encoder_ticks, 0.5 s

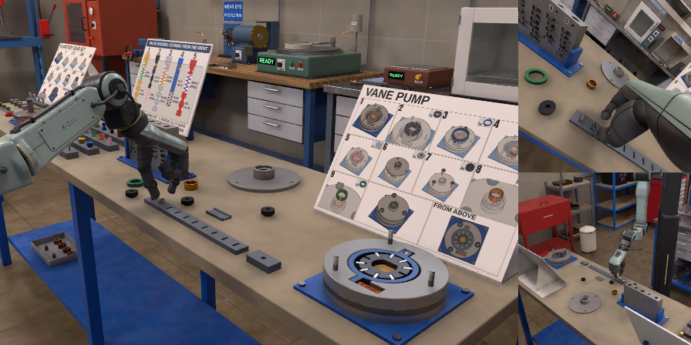R joints -72 -3 113 -14 -75 22, 253 435 48, 1 -1 -100, 65 76 0, 10, tips 20 36 149, 21 77 150, 8 53 89, -13 48 79. Torso joints 693. Base. Camera 622 -575 430, -14 94 -31, 99 15 0
1228,2008,3334,1885,1192,2296,10,20,36,149,21,77,150,8,53,89,-13,48,79,693,0,0,2048

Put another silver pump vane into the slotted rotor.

1214,2001,3299,1872,1233,2330,10,20,35,149,21,77,150,8,53,90,-13,49,79,693,0,0,2048
